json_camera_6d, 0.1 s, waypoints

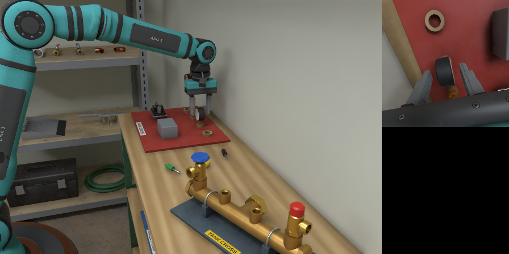R 35 -60 1235, 0 92 38, -96 11 -26, 50. Camera 494, 0 -92 -39
{"arm": {"position": [0.035, -0.060, 1.235], "rotation": [0.283, 0.366, -0.886, -0.959, 0.106, -0.262], "gripper": 0.050}}

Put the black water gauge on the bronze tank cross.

{"arm": {"position": [0.035, -0.051, 1.239], "rotation": [0.283, 0.367, -0.886, -0.959, 0.107, -0.262], "gripper": 0.050}}
